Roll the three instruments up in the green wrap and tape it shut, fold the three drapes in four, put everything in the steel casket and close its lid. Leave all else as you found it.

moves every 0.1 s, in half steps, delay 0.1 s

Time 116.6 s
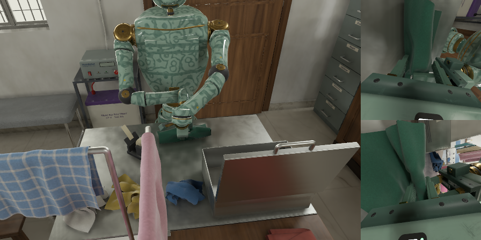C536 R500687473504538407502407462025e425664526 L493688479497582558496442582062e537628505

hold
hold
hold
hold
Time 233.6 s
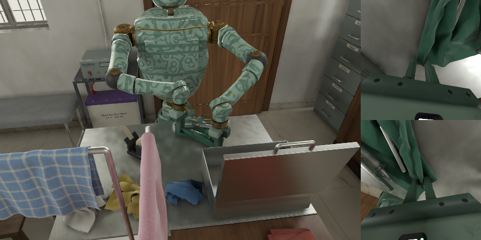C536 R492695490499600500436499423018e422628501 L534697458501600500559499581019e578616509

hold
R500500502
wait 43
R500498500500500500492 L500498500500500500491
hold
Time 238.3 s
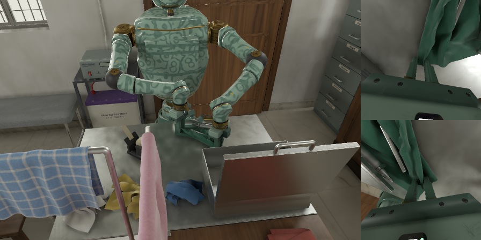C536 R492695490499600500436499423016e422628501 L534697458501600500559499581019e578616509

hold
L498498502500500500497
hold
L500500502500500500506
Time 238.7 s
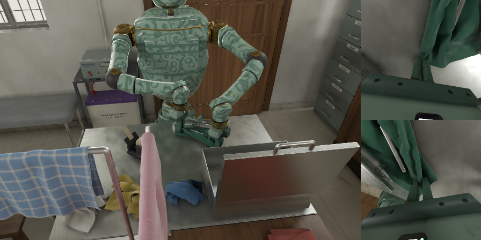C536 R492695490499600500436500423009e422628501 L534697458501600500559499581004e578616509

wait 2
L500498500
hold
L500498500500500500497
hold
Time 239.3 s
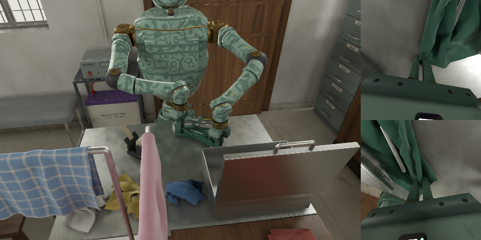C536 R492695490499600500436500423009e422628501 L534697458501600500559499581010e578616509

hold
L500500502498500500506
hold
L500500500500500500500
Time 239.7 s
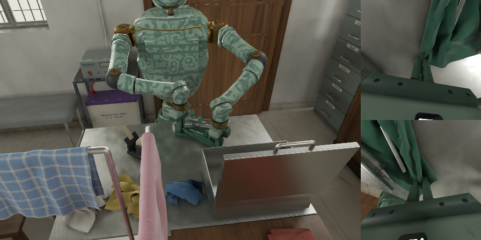C536 R492695490499600500436500423009e422628501 L534697458501600500559500581010e578616510

L498498500500500500497
hold
hold
L502500502500500500505
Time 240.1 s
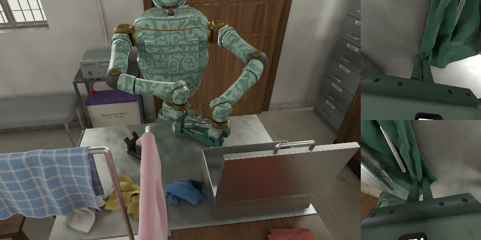C536 R492695490499600500436500423009e422628501 L534697458501600500559500581004e578616510

hold
hold
L498498500
hold
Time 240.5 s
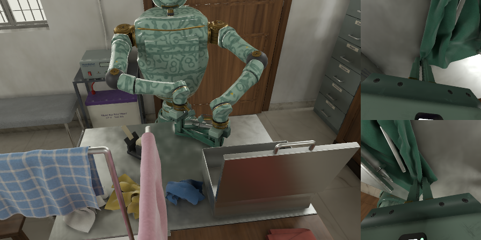C536 R492695490499600500436499423009e422628501 L534697458501600500559500581008e579616510

hold
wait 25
R500500502500500500495 L500498502500500500495
R500500502500500500495
L500500500
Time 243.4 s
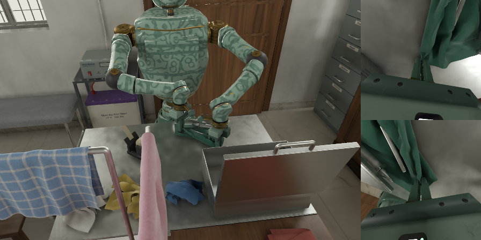C536 R492695490499600500436500423002e422628501 L534697458501600500559500581003e578616510

L500500500
hold
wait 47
R500482498 L500486500
R499466496 L500474500
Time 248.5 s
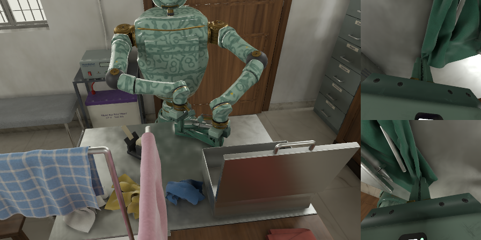C536 R492695490499600500436500423002e422628501 L534697458501600500559500581003e578616510

R497460496 L498468500500500502500
R497462494 L498472502e504478499
R497472478498490500500 L506478497498492502500
R496484460494478503500 L513486492494482503500
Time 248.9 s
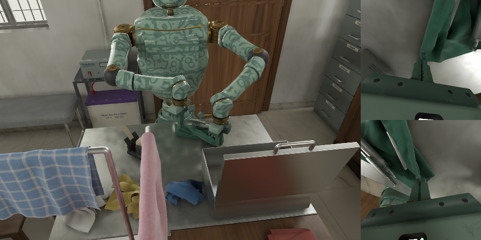C536 R492688489500600500436500423002e422623500 L534691458500600500559500581003e580612510

R495492454493474505500 L515490490492478503500
R495492454491474505500 L515492490491478505500
R495490454490474503500 L515492490491476505500
R495488452490474503500 L517490489492476503500
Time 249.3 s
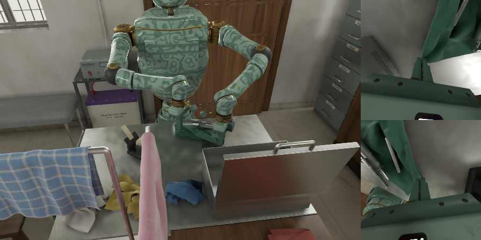C536 R491685481498600496449495414002e423622499 L536689456498600495548505587003e583611511

R493490452491474505500 L515490490492478503500
R495492452491474505500 L515492490490478503500
R499502450488476504500 L514498486488478504500
R500514447486478502500 L510508482486478502500
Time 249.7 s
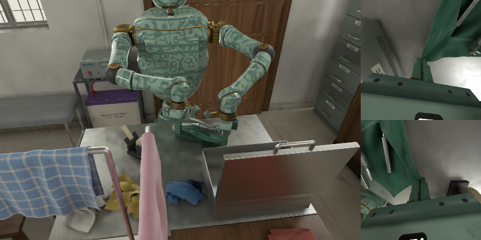C536 R490683469496599488470487406002e425621499 L540687453496599488530513595003e586610513

R500522445486478500500 L508512483486478502500
R500522445484478500500 L508512483486478502500
R502520445484478500500 L508512483486478502500
R502518445484480500500 L508512483486480502500
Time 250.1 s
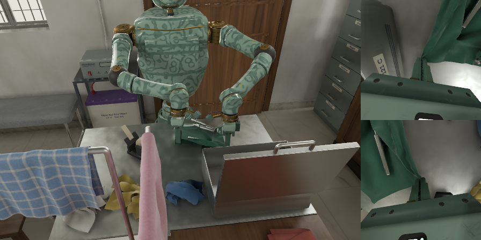C536 R490687457497597477487477404002e427625500 L542689449497597477513523596003e588611514

R502520445484480502500 L508510483484480502500
R501518449486480502500 L508510485486480500500
R502510469490486499500 L505506491492486499500
R501504490
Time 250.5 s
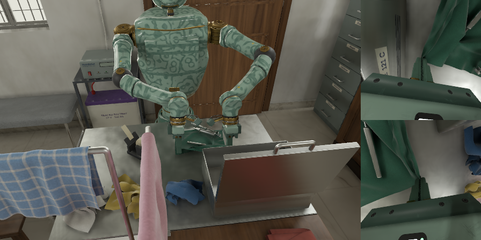C536 R490692445500595468502468405002e430628501 L544692445501594467498533594003e588613515

hold
hold
hold
R496504501
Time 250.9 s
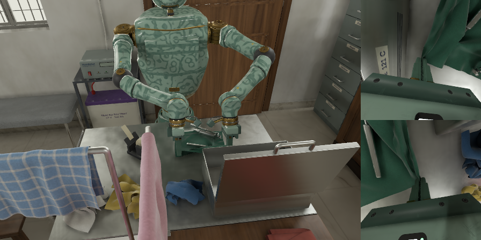C536 R490692444502594466504466406002e430629502 L544692445502594466496534594003e588613515

R492508499
R490510499
R490508499500502500508
R492504499
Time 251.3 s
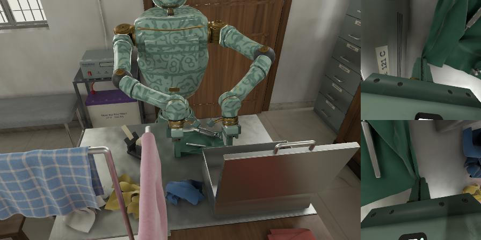C536 R489694443502594466504465406002e429629502 L544692445502594466496534594003e588613515

hold
hold
hold
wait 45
R500500502500500500510
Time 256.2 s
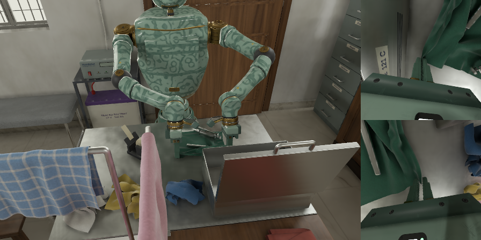C536 R488695443501594466503466406010e429630502 L544692445502594466496534594003e588613515

hold
R500496502502500500505
R503480506506500501500
R505462509508498501505
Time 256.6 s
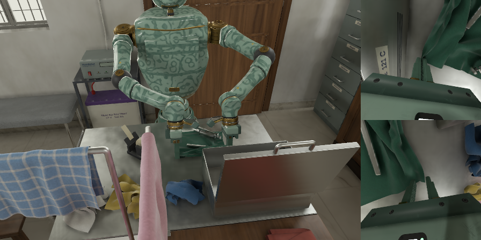C536 R488695443501594466503466406025e429630502 L544692445502594466496534594003e588613515

R508456511510500501500
R508458513512502500505
R517464520512512498500
R527472530514522498507
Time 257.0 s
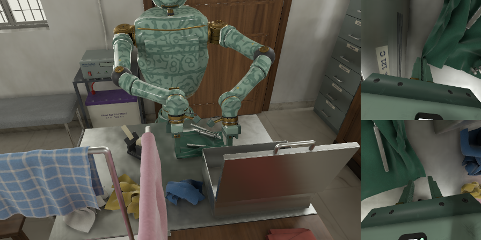C536 R490686445501596473503473404035e430625501 L544692445502594466496534594003e588613515

R534474538514528498500
R534474538514528498505
R531474536514528496500
R532474538514528496507
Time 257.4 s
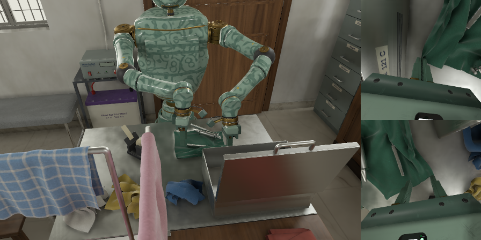C536 R496680452499599483484483403047e436622501 L544692445502594466496534594003e588613515

R534476538514528498500
R534476538514528498505
R534474538514528496500
R531476534514526496500
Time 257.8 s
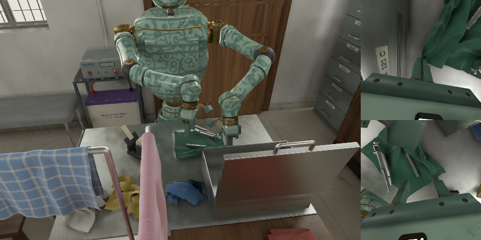C536 R504675460499600494463493407059e442618501 L544692445502594466496534594003e588613514

R519484521508516499500
hold
hold
hold
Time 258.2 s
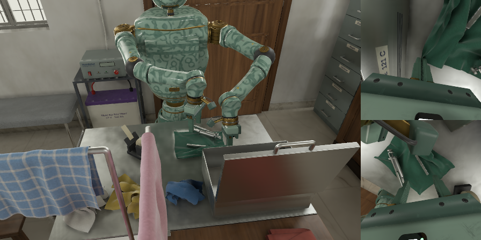C536 R508672465500600500452499412059e446616502 L544692445502594466496534594003e588613515

hold
R504520497502488500489
R507540491502476498478
R508548489500472498500
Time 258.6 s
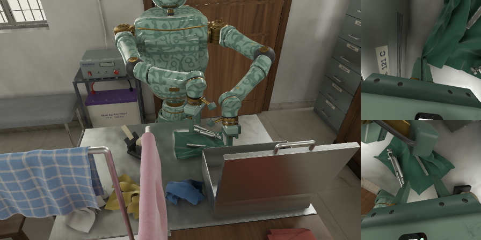C536 R508673465500600500455500411048e447617502 L544692445502594466496534594003e588613515

R506548489498472500488
R507548491498472500500
R507546491500474500500
R505538493500484498500
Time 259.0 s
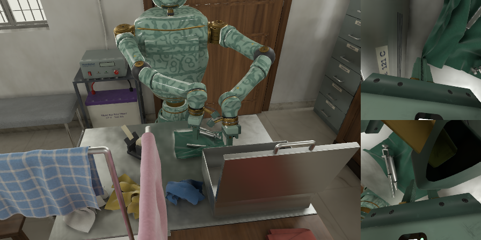C536 R510684462500600501475501403025e453622505 L544692445502594466496534594003e588613515

R504528497498494498500
R500526500
R500524502
R500526502
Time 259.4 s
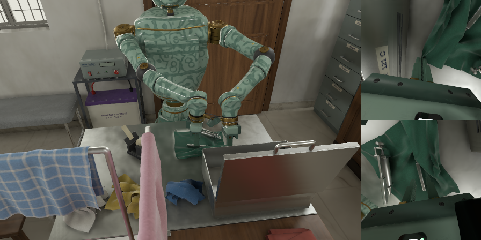C536 R510692461500600501482501402025e456625508 L544692445502594466496534594003e588613515

R500524500
R500514500
hold
hold
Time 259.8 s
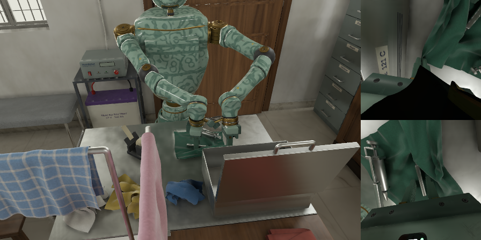C536 R510697461500600500482501402025e458627510 L544692445502594466496534594003e588613515

R500498500500500500474
hold
hold
hold
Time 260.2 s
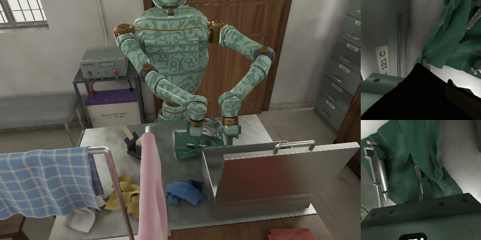C536 R511697461500600501482501402009e459627510 L544692445502594466496534594003e588613515

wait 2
R498496500
R496492501
R494490501
R494488503
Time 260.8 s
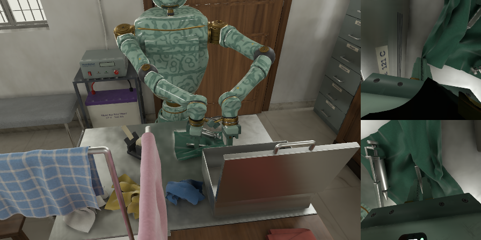C536 R510696461500600500482500402009e458627509 L544692445502594466496534594003e588613515

R494488503
R492490501500500502500
R490494501
R488496504
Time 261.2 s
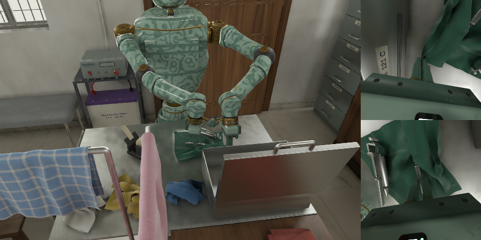C536 R509694461500600500482500402009e455627508 L544692445502594466496534594003e588613515

R488498504
R488500504
R488500504
R488498504
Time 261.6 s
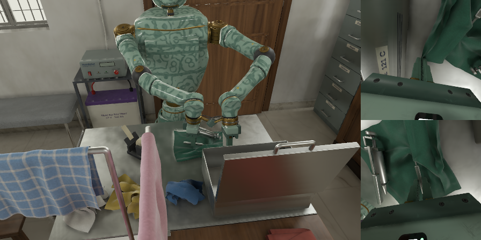C536 R507694462500600500482500402009e451628506 L544692445502594466496534594003e588613515

R486498502
R486498502
R486498504
R488498504
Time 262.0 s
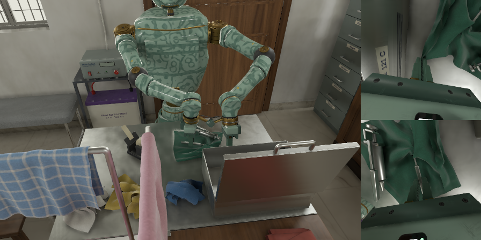C536 R504694462500600500482500402009e447629505 L544692445501594466496534594003e588613515

R488500504
R488500504e481494495
R488498504e481494495
R486496502
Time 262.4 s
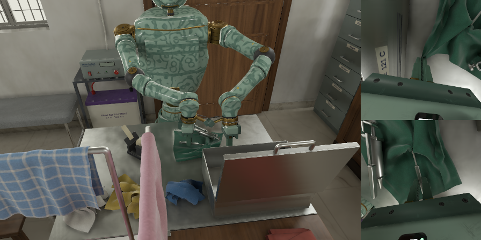C536 R501694463500600500482500402009e443629504 L544692445501594466496534594003e588613515

R486498504
R488498504
R486498504
R486498504
